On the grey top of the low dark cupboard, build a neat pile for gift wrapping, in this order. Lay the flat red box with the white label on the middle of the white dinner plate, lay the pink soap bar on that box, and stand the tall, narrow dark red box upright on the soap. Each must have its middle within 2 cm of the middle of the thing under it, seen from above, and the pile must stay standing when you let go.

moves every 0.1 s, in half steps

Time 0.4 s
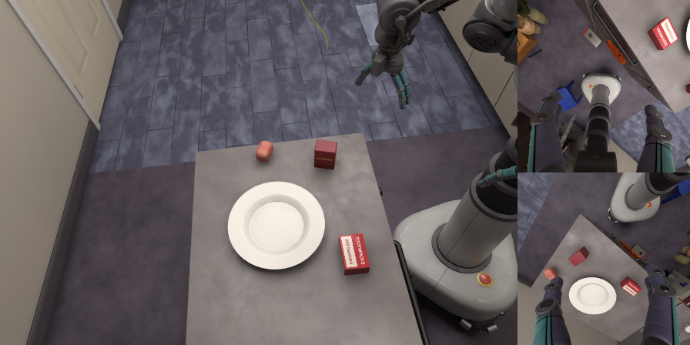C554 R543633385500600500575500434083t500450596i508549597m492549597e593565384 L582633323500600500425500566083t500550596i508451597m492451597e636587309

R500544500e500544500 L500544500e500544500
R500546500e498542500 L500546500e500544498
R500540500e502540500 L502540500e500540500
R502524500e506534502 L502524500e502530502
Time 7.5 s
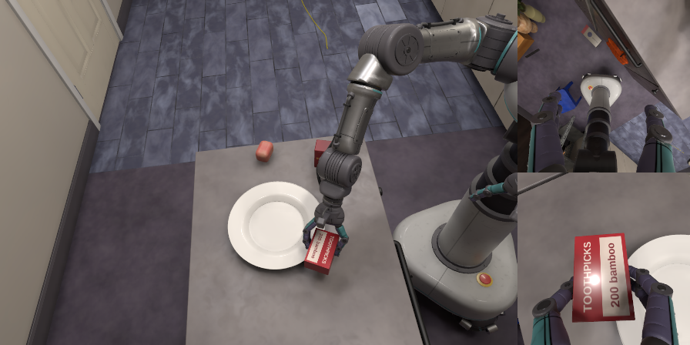C554 R510679331477582447409500540045t500470596i508527597m492527597e545610390 L582642323500600500425500566083t500550596i508451597m492451597e636598310

R430496572500546500500
R430500570500546500500
R434508564500544500500
R444516556500540500500
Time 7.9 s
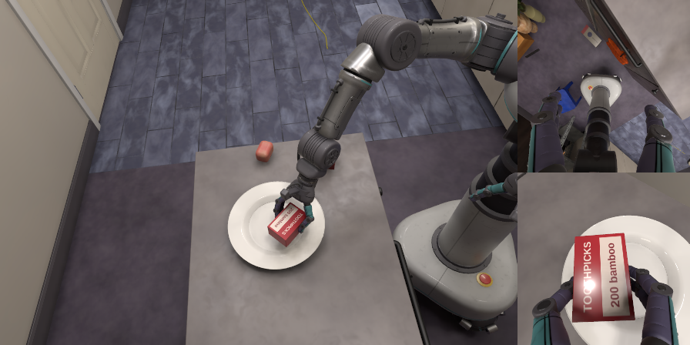C554 R494680346461582458427500569045t500470596i508527597m492527597e544610392 L582642323500600500425500566083t500550596i508451597m492451597e636598310

R463522539502528500500
R481524519502516500500
R494516506
hold
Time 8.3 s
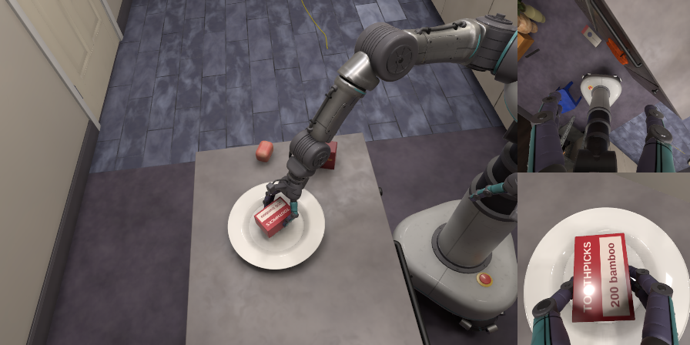C554 R489684351455582465438500578045t500470596i508527597m492527597e544613391 L582642323500600500425500566083t500550596i508451597m492451597e636598310

hold
R500498500
hold
R500504500
R500514500
R500520500
